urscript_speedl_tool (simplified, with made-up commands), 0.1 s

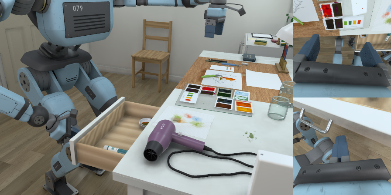R -259 529 822, 66 66 36, 24 28 -93, 0. L 295 156 1075, 0 100 0, -56 0 -83, 94. Camera 570, 1 40 92, 100 -3 0

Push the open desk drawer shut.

right: speedl(in_tool([0.012, 0.012, 0.005, 0.00, 0.00, 0.00]), a=5)
right: rq_move(255)
left: speedl(in_tool([0.000, 0.000, 0.000, 0.00, 0.00, 0.00]), a=5)
left: rq_move(0)
